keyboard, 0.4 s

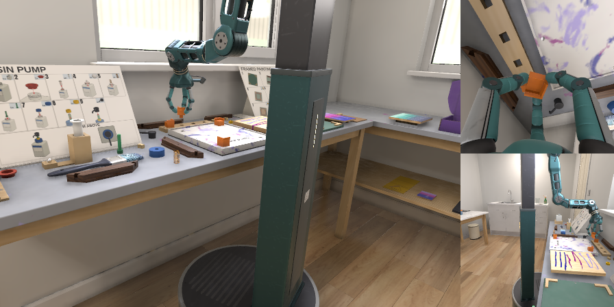R -192 231 1282, 0 100 0, -13 0 -99, 33, tips 0 -25 152, 22 13 152, -21 12 151. Base. Camera 1086, 1 31 95, 100 -5 0

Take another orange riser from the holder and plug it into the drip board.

> d3 s28 e23 x15
